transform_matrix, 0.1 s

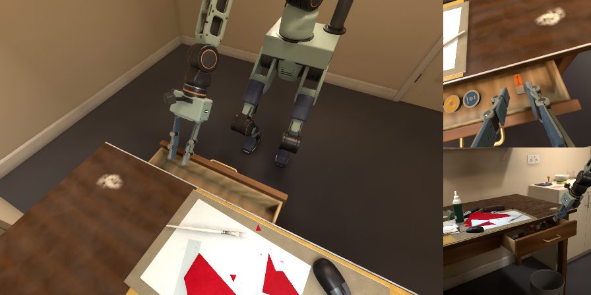R 687 -131 117, 58 -1 -81, 0 -100 0, 35. Camera 974 160 638, -55 -29 -78, -47 89 0
matrix: 0.814 -0.004 0.581 0.687 -0.001 -1.000 -0.005 -0.131 0.581 0.004 -0.814 0.117; gripper: 0.035

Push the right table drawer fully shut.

matrix: 0.806 -0.004 0.591 0.642 -0.001 -1.000 -0.006 -0.130 0.591 0.004 -0.806 0.127
